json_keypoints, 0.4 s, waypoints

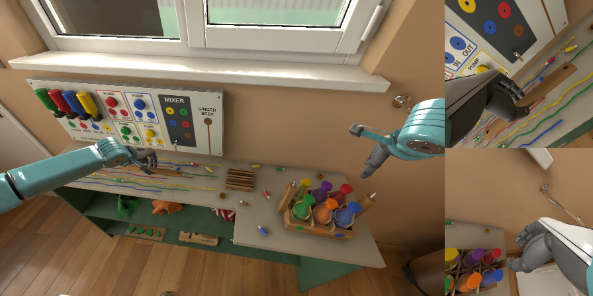R 467 -333 293, 0 0 -100, 77 -64 1, 40, tips 15 20 124, 21 74 126, 4 74 125. L 526 365 100, 0 0 -100, -100 0 0, 19, tips 15 -28 124, 22 -61 126, 4 -62 125. Base. Camera 126 15 641, 72 10 -69, 14 -99 0
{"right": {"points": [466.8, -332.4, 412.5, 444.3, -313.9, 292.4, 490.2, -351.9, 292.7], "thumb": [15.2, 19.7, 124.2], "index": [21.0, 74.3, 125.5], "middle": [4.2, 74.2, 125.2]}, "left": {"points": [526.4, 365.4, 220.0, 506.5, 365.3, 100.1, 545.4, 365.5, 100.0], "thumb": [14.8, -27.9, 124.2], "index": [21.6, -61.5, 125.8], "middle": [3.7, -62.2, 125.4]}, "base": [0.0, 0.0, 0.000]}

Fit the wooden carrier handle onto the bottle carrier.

{"right": {"points": [467.8, -335.2, 410.6, 445.0, -316.1, 290.5, 490.9, -354.8, 290.6], "thumb": [15.3, 19.2, 124.2], "index": [20.9, 74.7, 125.5], "middle": [4.2, 74.6, 125.2]}, "left": {"points": [526.9, 363.0, 221.0, 514.1, 363.3, 101.1, 538.8, 363.3, 101.0], "thumb": [17.0, -43.5, 119.7], "index": [20.8, -50.5, 122.3], "middle": [4.0, -56.8, 123.2]}, "base": [7.5, -72.9, -0.002]}
